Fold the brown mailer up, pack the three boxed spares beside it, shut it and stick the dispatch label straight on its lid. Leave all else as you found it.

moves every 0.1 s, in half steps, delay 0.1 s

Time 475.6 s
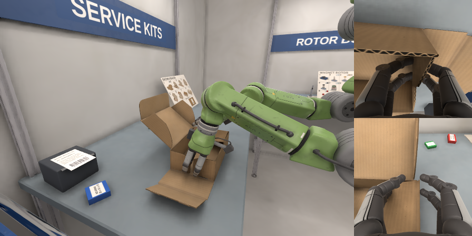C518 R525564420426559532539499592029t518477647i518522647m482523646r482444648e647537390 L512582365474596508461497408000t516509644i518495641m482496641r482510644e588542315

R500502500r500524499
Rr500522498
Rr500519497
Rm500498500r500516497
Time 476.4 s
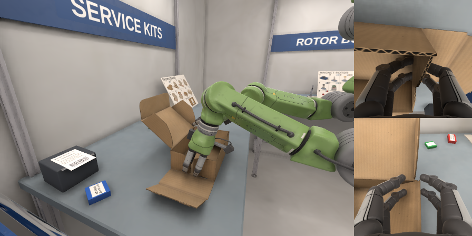C518 R525564420426559532539500592029t518477647i518522647m482524647r482478646e647537389 L512582365474596509461498408000t516508643i518495641m482496641r482510644e588542315

Rm500496500r500507499
Rr500506499
R503506499500502500500m500496499r500505499
R507512497498508496500
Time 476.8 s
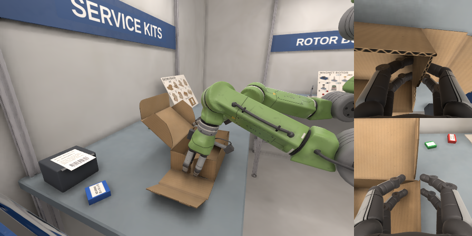C518 R525564420426559532540500592029t518477647i518522647m482524647r482480646e647537389 L512582365474596509461498408000t516508643i518495641m482496641r482510644e588542315

R511522495497512493500r500504499
R513528492499508494500r500503499
R513530492r500502499
R509528497m500497499
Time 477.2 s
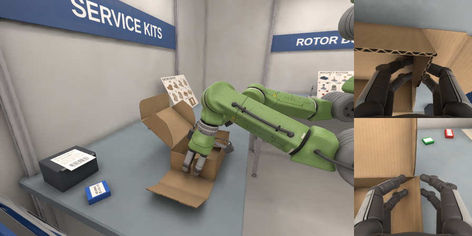C518 R526567419429561536545500589029t518477647i518522647m482523647r482481646e647537389 L512582365474596509461498408000t516508643i518495641m482496641r482510644e588542315

R506524499r500501499
R504518501m500497499r500501500
Rr500501500
Rm500498499r500501500
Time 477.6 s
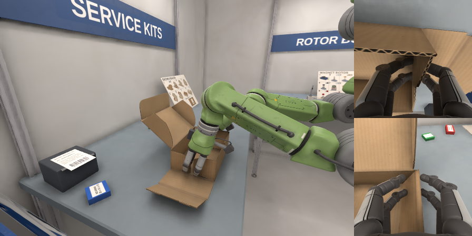C518 R528571419429561536545500589030t518477647i518523647m482521646r482480646e648538389 L512582365474596509461498408000t516508643i518495641m482496641r482510644e588542315

Rr500501500
R503508499t500504500i500496500m500499500r500500501 L503506499
R502518501502500501500t500505500i500495500m500501501r500499501 L501500498500502500500
R502526504502502504500t500505500i500495500 L497492498500506500500
R503520507503502502500t500505500i500500499m500501500 L494486498500506500500
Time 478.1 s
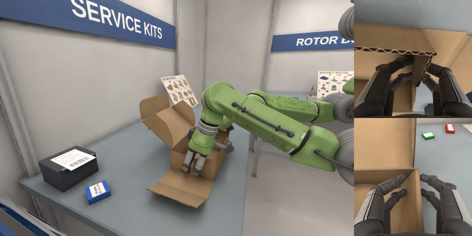C518 R528573419429561536545500589025t518480647i518521647m482521646r482477647e649538389 L512582365474596509460498408000t516508643i518495641m482496641r482510644e588542315

R504510508504502501500t500505500i500501500 L494480498500506500500
R505506506503504499500t500505500 L495480497500506500500
R505504506503504499500t500505500i500501500 L495482497
Rt500505500 L497490498500502500500
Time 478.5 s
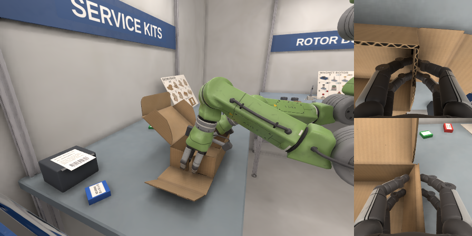C518 R528576421429559539547499588018t518486647i518521647m482522646r482476647e649539389 L510579364475596510456498410000t516508643i518494642m482496642r482510644e586541315

Rt500502499i500497499m500498500r500504499
Rt500511495i500483494m500484495r500519494
Rt500519489i500470486m500471487r500532486
Rt500524486i500464481m500467482r500538480 L503498499
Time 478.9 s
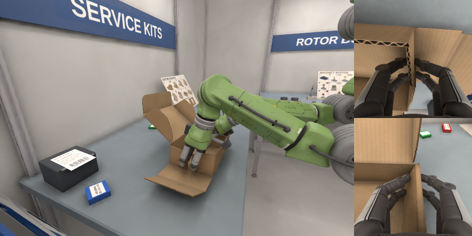C518 R528576421430559540548498588014t518490646i518519646m482519646r482478647e649539389 L510578364476596510455498411000t516507642i518493642m482496642r482510644e585540316

Rt500522487m500471484r500536481
Rm500472485r500532483
Rr500521489
Rt500517490i500470483r500518490
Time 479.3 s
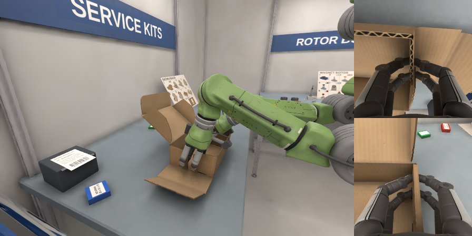C518 R528576421431560541549498587003t519495644i518514644m482512644r482494641e649539389 L510577364475596510455498411000t516507642i518493642m482496642r482510644e586540316

Lt500488493
Re504512501 L504504498502500501500t500487492e500514500
L511514495504500498500
L513520495
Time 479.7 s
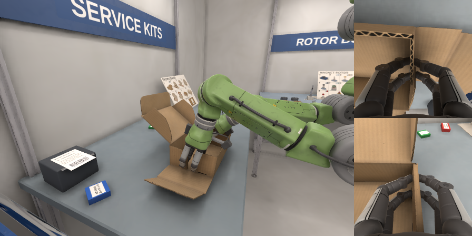C518 R528576421431560541549497587003t519495644i518514645m482512644r482493641e648540389 L510578364475596510455498411000t516506642i518493642m482496642r482510644e586541315

L507512497503502499500t500487491
hold
L503500499500500500500
hold
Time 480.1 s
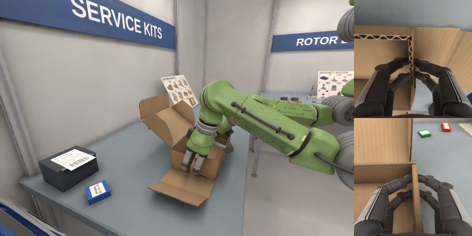C518 R528576421431560541549497587003t518494644i518513644m482513644r482493641e648540389 L512581364476596513454501411000t516505641i518492643m482496642r482510644e587543314

hold
Ri500472484r500519489
hold
L502498497
hold
L503498499
